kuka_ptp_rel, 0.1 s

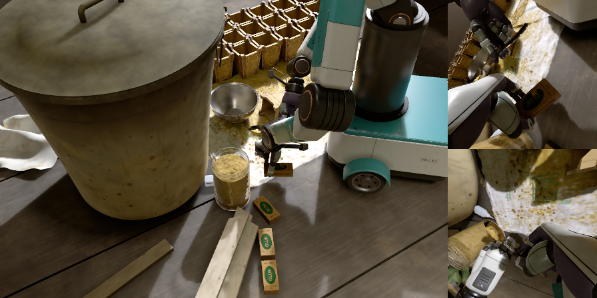R joints 22 21 -64 79 60 -19 104, 280 116 150, 1 100 -8, 11 -8 -99, 0, tips 16 41 121, 25 54 121, 6 54 122, -8 29 64, -17 31 56. L joints 26 47 -66 86 28 -19 -30, 302 213 77, 9 26 -96, -21 95 24, 36, tips 15 -19 122, 24 -71 123, 6 -71 122, -8 -28 65, -16 -31 57. Torso joints 6. Camera 181 1194 1204, 18 -66 -72, -98 -22 -4

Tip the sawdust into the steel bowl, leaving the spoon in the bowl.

R: PTP_REL {A1 -0.70, A2 -1.56, A3 1.70, A4 1.12, A5 -3.75, A6 -2.34, A7 2.33}
R: SET_middle({middle_x 0.2, middle_y 1.2, middle_z 0.1})
L: PTP_REL {A1 0.20, A2 2.66, A3 -2.34, A4 -0.61, A5 2.14, A6 4.72, A7 -0.61}
L: GRIP(22.0)
